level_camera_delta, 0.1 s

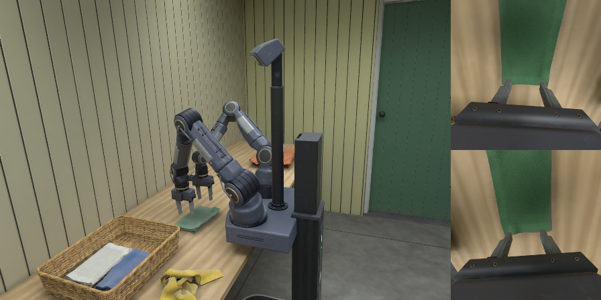R -146 723 1610, 6 100 -2, -89 6 45, 59. L -229 723 1444, 6 100 -3, 89 -6 -45, 59. Base. Camera 1612, -1 28 96, 100 5 0

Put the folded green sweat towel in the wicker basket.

R476507510498500496500 L477507511499501496500 B500500500
